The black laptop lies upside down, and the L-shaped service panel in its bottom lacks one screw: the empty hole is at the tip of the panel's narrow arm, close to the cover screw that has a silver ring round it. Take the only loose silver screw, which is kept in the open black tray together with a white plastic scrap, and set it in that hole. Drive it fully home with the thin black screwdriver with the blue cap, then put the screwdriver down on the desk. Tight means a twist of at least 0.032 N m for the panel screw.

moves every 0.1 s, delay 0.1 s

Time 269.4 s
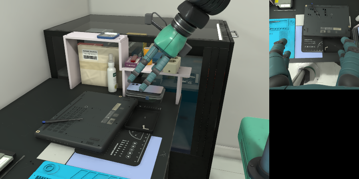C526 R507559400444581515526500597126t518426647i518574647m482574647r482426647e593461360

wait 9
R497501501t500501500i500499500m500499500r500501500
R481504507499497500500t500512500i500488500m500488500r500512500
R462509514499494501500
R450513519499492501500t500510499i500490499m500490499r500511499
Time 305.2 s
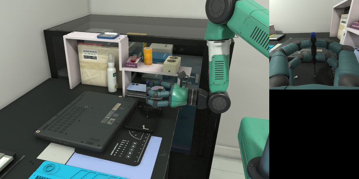C526 R509592439403500525525500597005t519489630i518510630m482510630r482489630e568517427

R471474505500498500500
R464480507500496500500
R460487508500494500500
R458491508500493500500
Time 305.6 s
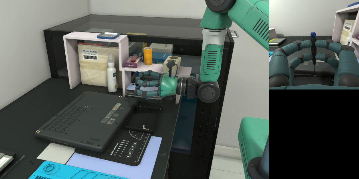C526 R496584441402500521521500598005t519489630i518510630m482510630r482489630e563509420

R457495508500493500500
R457498508500494500500
R457500508500493500500
R457502508500493500500
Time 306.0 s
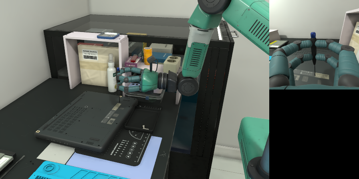C526 R479583443401500511511500599005t519489630i518510630m482510630r482489630e557511417

R458504509500493500500
R457506508500492500500
R458509508500491500500
R462511507500490500500
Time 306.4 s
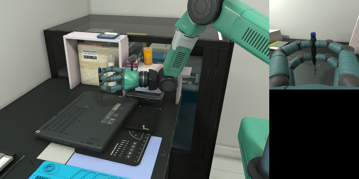C526 R462585446400500500500500600005t519489630i518510630m482510630r482489630e551520417

R475508505
hold
R499500500
hold
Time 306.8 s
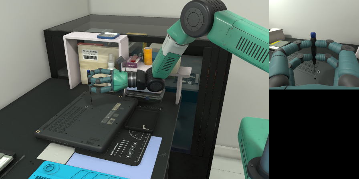C526 R456587447400500494494500600005t519489630i518510630m482510630r482489630e548525418

hold
hold
R501504500
R500508500
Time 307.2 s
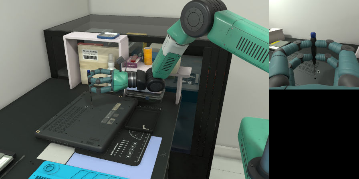C526 R456587447400500495495500600005t519489630i518510630m482510630r482489630e548526418

R500509500
R500507500i500482487m500481486
R500505500
R500504500
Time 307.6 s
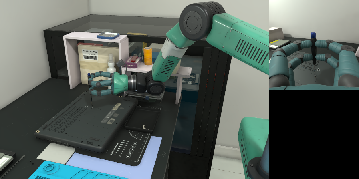C526 R456590447400500495495500600005t519489630i518510630m482510630r482489630e548528418

R500504500
R500504500
hold
R500503500
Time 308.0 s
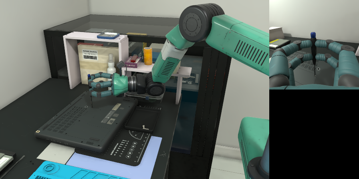C526 R456591447400500495495500600005t519489630i518510630m482510630r482489630e548529418

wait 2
R500501500
R500499500
hold
R501501500
R501502500
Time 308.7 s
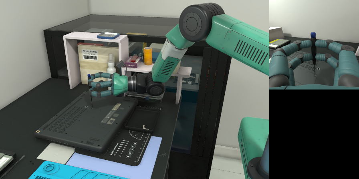C526 R456591447400500495495500600005t519489630i518510630m482510630r482489630e548529418

R500503500
R500503500
hold
hold
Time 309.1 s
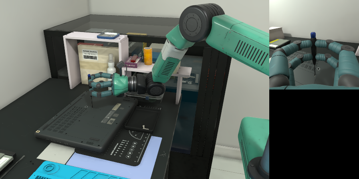C526 R456591447400500495495500600005t519489630i518510630m482510630r482489630e548529418

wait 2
R500501500
R500499500
R499499500
R499498500
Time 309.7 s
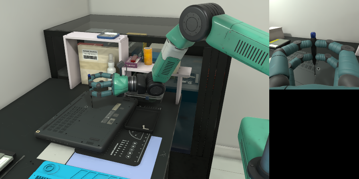C526 R456591447400500495495500600005t519489630i518510630m482510630r482489630e548528418

R499499500
hold
R500502500
hold
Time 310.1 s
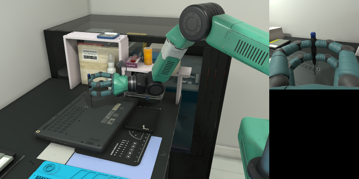C526 R456591447400500495495500600005t519489630i518510630m482510630r482489630e548528418

R500502500
R500502500
hold
hold
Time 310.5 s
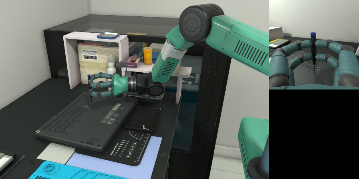C526 R456591447400500495495500600005t519489630i518510630m482510630r482489630e548529418

R500501500
hold
R501502500500505500500
R501502500500510500500
R500502499500515500500
R500502499499519500500
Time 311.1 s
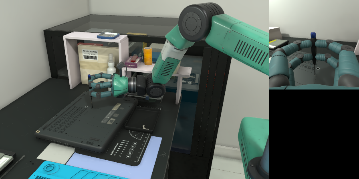C526 R456591447400499503503500600005t519489630i518510630m482510630r482489630e546527416

R500502499499521499500
R500502498500521499500
R500502498500521499500
R499502499500522500500
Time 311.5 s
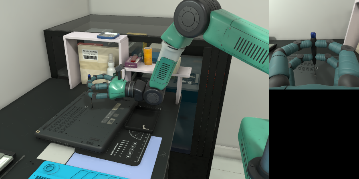C526 R456591447404500529529500596005t519489630i518510630m482510630r482489630e540523407

R499502499500522500500
R499502499500522500500
R499502499500522500500
R499502499500521500500
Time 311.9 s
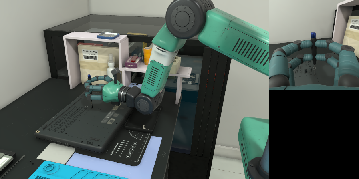C526 R456591448416499554554500584005t519489630i518510630m482510630r482489630e533522397

R499502499500519500500
R500502499499516500500
R500502500499510500500t500510494i500481487
hold
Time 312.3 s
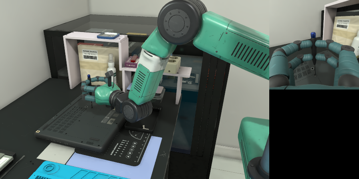C526 R456591448430500572572500570005t519489630i518510630m482510630r482489630e528523389

R500502500
hold
hold
R500502500500506499500
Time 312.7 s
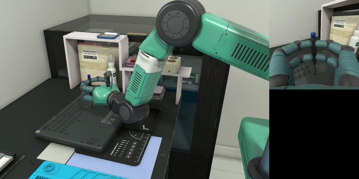C526 R457591448432500573573500568005t519489630i518510630m482510630r482489630e528523389

R500502499500512499500
R499502498500517500500
R499502499500519500500
R500502499500520500500
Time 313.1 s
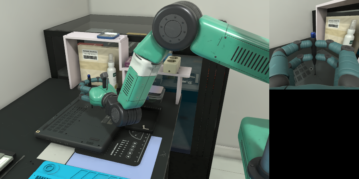C526 R457591448446500584584500554005t519489630i518510630m482510630r482489630e524525382

R499502499500521500500
R499502499500522500500
R499502499499522500500
R499502499499522500500
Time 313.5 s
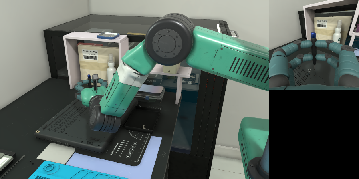C526 R457591448472499596596500528005t519489630i518510630m482510630r482489630e520532375

R499502499500522500500
R499502500500521500500
R499502500500520500500
R499502500499518500500
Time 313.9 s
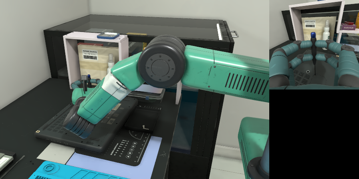C526 R458591448499499600600500501005t519489630i518510630m482510630r482489629e516545372

R499502500499515500500
R500502500500509500500
hold
R500502500500501500500
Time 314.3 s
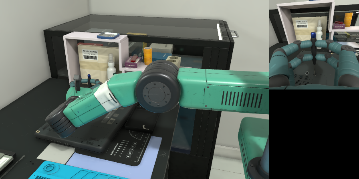C526 R458591448513500599599500487005t519489630i518510630m482510630r482489629e515557371

R500502500
Rm500480485r500521485
R500500500
R500498500
R500496500500497500500
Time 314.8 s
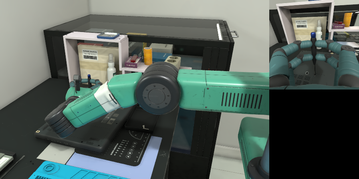C526 R458591448513500599599500487005t519489630i518510630m482510630r482489630e515557371

R501494500500491500500
R501494500500484500500
R502496501500478500500
R502498501500475500500
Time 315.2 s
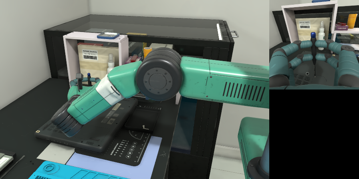C526 R458589449499500600600500501005t519489630i518510630m482510630r482489630e517541372

R502498501500472500500
R502498500500470500500
R502499500499468499500
R502499501499467499500
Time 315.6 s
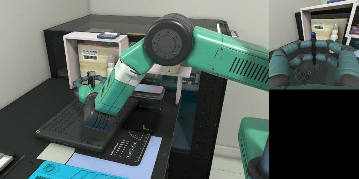C526 R457588448462499592592500538005t519489630i518510630m482510630r482489630e523525379

R501499501500467500500
R501500501500467500500
R500500501500466500500
R501500502500466500500
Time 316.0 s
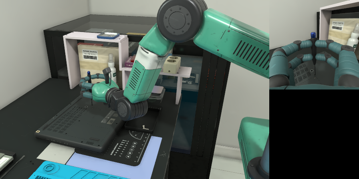C526 R456588448426500567567500574005t519489630i518510630m482510630r482489630e532519393

R501500502500467500500
R500500502501467500500
R500499502501466501500
R500500502501466501500
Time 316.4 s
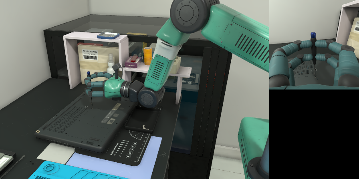C526 R456588447405500530530500595005t519489630i518510630m482510630r482489630e542521409

R501500502500472500500
R500500502501479500500
R500500501501488500500
hold
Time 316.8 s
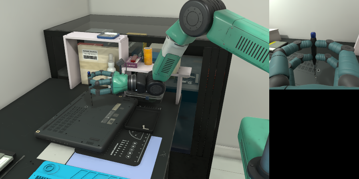C526 R456588447400500496496500600005t519489630i518510630m482510630r482489630e548526418

hold
hold
Rt500509495i500481486
R499501501
R499504500
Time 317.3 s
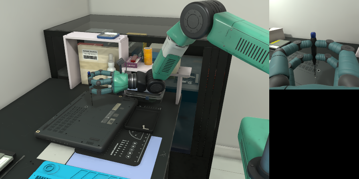C526 R456588447400500494494500600005t519489630i518510630m482510630r482489630e548527418

R499507500
R499507500
R500506500
R500505500
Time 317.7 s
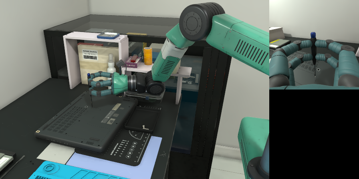C526 R456591447400500494494500600005t519489630i518510630m482510630r482489630e548529418

R501504500500502500500
R501502500500507500500
R501502499500512500500
R500502499500516500500
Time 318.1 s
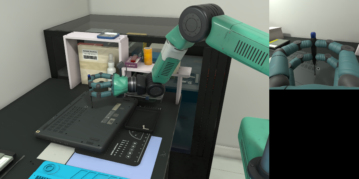C526 R456591447400500499499500600005t519489630i518510630m482510630r482489630e546528417

R500502499500519499500
R500502499500520499500
R500502499500520500500
R500502499500521500500
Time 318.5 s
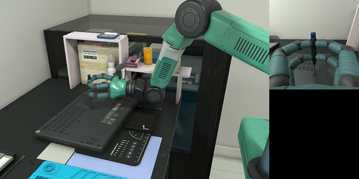C526 R456591447403500523523500597005t519489630i518510630m482510630r482489630e541524410

R500502499500521500500
R499502498499521499500
R500502499499521499500
R499502499500521500500
